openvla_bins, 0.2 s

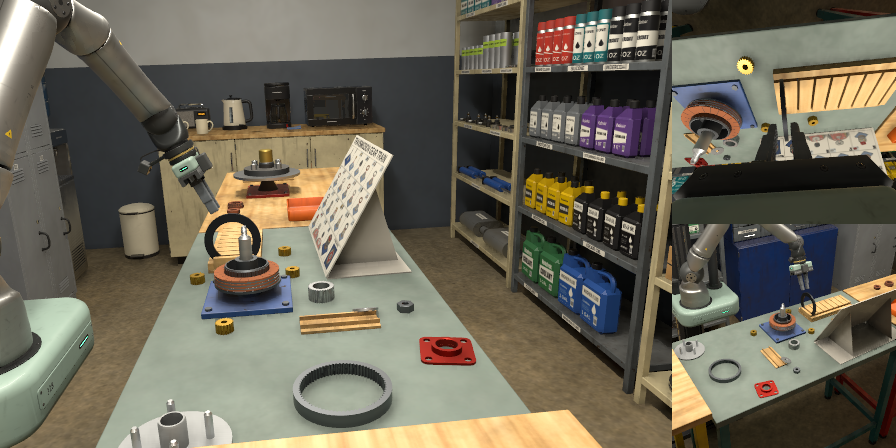R -277 -40 1215, 45 84 28, -11 -26 96, 18. Base. Camera 1247, -3 -96 -26

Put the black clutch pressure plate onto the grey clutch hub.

133 138 132 126 128 128 43 128 128 128
